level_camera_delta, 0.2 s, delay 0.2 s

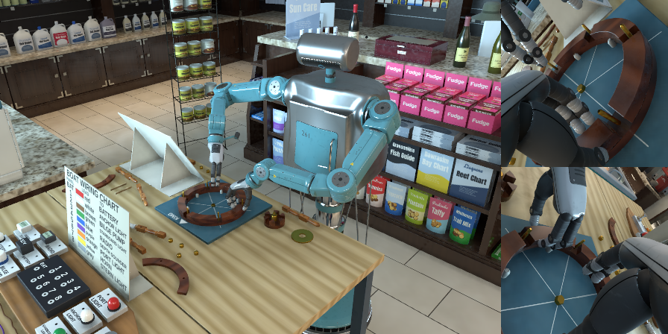R -158 875 1578, -7 100 -3, -4 -3 -100, 94, tips 15 -8 124, 22 102 126, 4 101 126. L -69 941 1464, -10 99 -4, 87 6 -49, 30, tips 16 -25 124, 22 -70 125, 4 -70 126. Base. Camera 991, -1 47 88, 100 3 0

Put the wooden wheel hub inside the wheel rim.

R535500408501509498502t500497499i500502499m500503500 L535436467500500499519t500510500i500492500m500491499 B500500500
